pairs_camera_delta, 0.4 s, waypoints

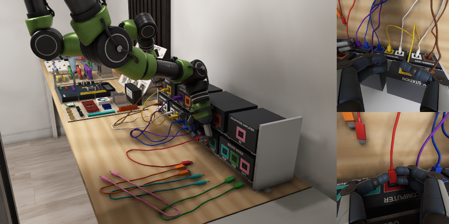R 109 97 1072, -1 87 50, -45 -45 77, 10, tips 0 -15 127, 12 13 130, -12 12 130. L -45 -112 1228, 29 93 21, -36 -10 93, 26, tips 0 22 129, 12 -22 130, -12 -21 130. Base. Camera 1305, 0 -93 -36

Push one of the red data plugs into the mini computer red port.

R: position x=+11 y=-3 z=+5 rotation rx=+0.2 ry=+0.0 rz=-0.1 grip=-10 thumb thumb_x=+0 thumb_y=+11 thumb_z=-6 index index_x=+0 index_y=-9 index_z=-4 middle middle_x=+0 middle_y=-10 middle_z=-5 | L: position x=+1 y=+0 z=+0 rotation rx=+0.0 ry=+0.0 rz=+0.1 grip=-1 thumb thumb_x=+0 thumb_y=+0 thumb_z=+0 index index_x=+0 index_y=+0 index_z=+0 middle middle_x=+0 middle_y=-1 middle_z=+0 | base forward=+0 left=+0 turn_left=+0.0
